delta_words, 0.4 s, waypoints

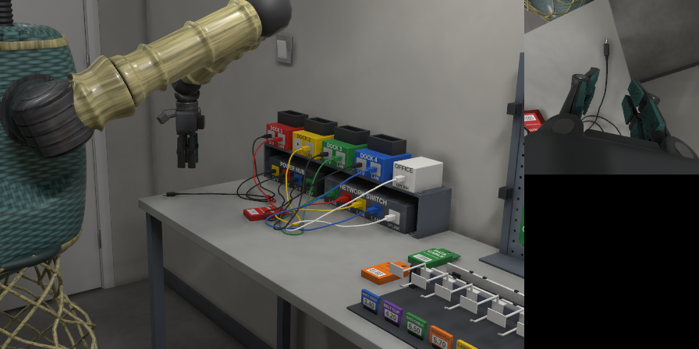R -214 508 1951, -1 100 0, 4 0 100, 50. Base. Camera 1413, 0 27 96, 100 0 0

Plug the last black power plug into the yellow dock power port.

R left 35 down 19 near 20 ccw 18 B500500501
